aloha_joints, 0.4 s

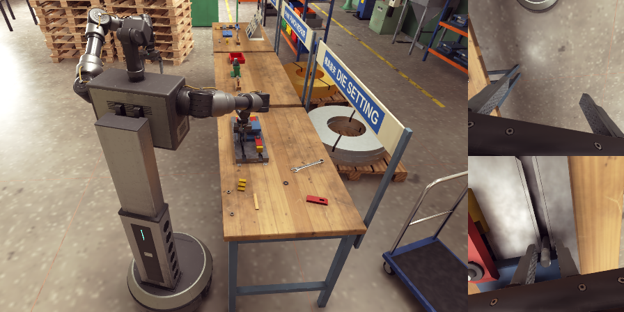R joints 69 37 -95 72 -67 -11 105, 546 -345 66, 0 -1 -100, -33 94 -1, 29. L joints 125 19 -126 83 -72 35 149, 590 229 446, 0 0 -100, 0 100 0, 110. Torso joints 929. Base. Camera -960 -649 1163, 76 18 -62, 24 -97 1
[2.182, 0.335, -2.193, 1.445, -1.254, 0.617, 2.598, 1.00, 1.199, 0.647, -1.666, 1.261, -1.173, -0.191, 1.829, 0.26, 0.929, 0.000, 0.000, 0.000]

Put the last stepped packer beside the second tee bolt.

[2.183, 0.336, -2.191, 1.449, -1.255, 0.615, 2.601, 1.00, 1.263, 0.727, -1.646, 1.447, -1.261, -0.199, 1.807, 0.26, 0.929, 0.000, 0.000, 0.000]
